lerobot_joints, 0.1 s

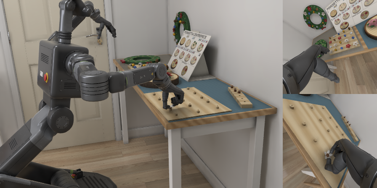R joints 102 108 -93 124 83 -52 10, 384 -445 17, 0 0 -100, 99 15 0, 10, tips 17 28 106, 18 63 107, 6 44 70, -9 40 63, -21 39 56. L joints 117 73 -62 102 85 -98 28, 477 394 265, 0 0 -100, -100 0 0, 96, tips 15 12 123, 21 -106 124, 4 -106 125, -13 -107 122, -28 -104 102. Torso joints 158. Base. Camera -377 -1479 501, 48 82 -30, 85 -52 -5
{"right_j1.pos": 101.8, "right_j2.pos": 107.6, "right_j3.pos": -92.6, "right_j4.pos": 124.0, "right_j5.pos": 82.6, "right_j6.pos": -51.5, "right_j7.pos": 10.3, "right_grip.pos": 11, "right_thumb_x.pos": 16.9, "right_thumb_y.pos": 27.8, "right_thumb_z.pos": 105.8, "right_index_x.pos": 17.8, "right_index_y.pos": 62.5, "right_index_z.pos": 107.3, "right_middle_x.pos": 6.5, "right_middle_y.pos": 43.5, "right_middle_z.pos": 70.4, "right_ring_x.pos": -9.5, "right_ring_y.pos": 39.9, "right_ring_z.pos": 62.6, "right_little_x.pos": -21.3, "right_little_y.pos": 39.4, "right_little_z.pos": 56.4, "left_j1.pos": 116.5, "left_j2.pos": 72.6, "left_j3.pos": -62.2, "left_j4.pos": 102.2, "left_j5.pos": 85.1, "left_j6.pos": -97.9, "left_j7.pos": 27.7, "left_grip.pos": 100, "left_thumb_x.pos": 15.1, "left_thumb_y.pos": 12.0, "left_thumb_z.pos": 123.1, "left_index_x.pos": 21.1, "left_index_y.pos": -105.7, "left_index_z.pos": 124.2, "left_middle_x.pos": 4.0, "left_middle_y.pos": -106.2, "left_middle_z.pos": 125.3, "left_ring_x.pos": -12.5, "left_ring_y.pos": -106.9, "left_ring_z.pos": 121.5, "left_little_x.pos": -28.1, "left_little_y.pos": -104.4, "left_little_z.pos": 102.2, "t1.pos": 157.5, "forward.pos": 0.0, "left.pos": 0.0, "turn_left.pos": 0.0}

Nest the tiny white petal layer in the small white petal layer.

{"right_j1.pos": 102.0, "right_j2.pos": 107.6, "right_j3.pos": -91.6, "right_j4.pos": 124.0, "right_j5.pos": 83.3, "right_j6.pos": -52.6, "right_j7.pos": 10.2, "right_grip.pos": 8, "right_thumb_x.pos": 17.0, "right_thumb_y.pos": 28.6, "right_thumb_z.pos": 105.3, "right_index_x.pos": 18.2, "right_index_y.pos": 60.0, "right_index_z.pos": 106.3, "right_middle_x.pos": 6.5, "right_middle_y.pos": 43.5, "right_middle_z.pos": 68.1, "right_ring_x.pos": -9.5, "right_ring_y.pos": 40.4, "right_ring_z.pos": 60.4, "right_little_x.pos": -21.3, "right_little_y.pos": 40.4, "right_little_z.pos": 54.5, "left_j1.pos": 116.5, "left_j2.pos": 72.6, "left_j3.pos": -62.2, "left_j4.pos": 102.2, "left_j5.pos": 85.1, "left_j6.pos": -97.9, "left_j7.pos": 27.7, "left_grip.pos": 100, "left_thumb_x.pos": 15.1, "left_thumb_y.pos": 12.0, "left_thumb_z.pos": 123.1, "left_index_x.pos": 21.1, "left_index_y.pos": -105.7, "left_index_z.pos": 124.2, "left_middle_x.pos": 4.0, "left_middle_y.pos": -106.2, "left_middle_z.pos": 125.3, "left_ring_x.pos": -12.5, "left_ring_y.pos": -106.9, "left_ring_z.pos": 121.5, "left_little_x.pos": -28.1, "left_little_y.pos": -104.4, "left_little_z.pos": 102.2, "t1.pos": 157.5, "forward.pos": 0.1, "left.pos": 0.0, "turn_left.pos": 0.0}
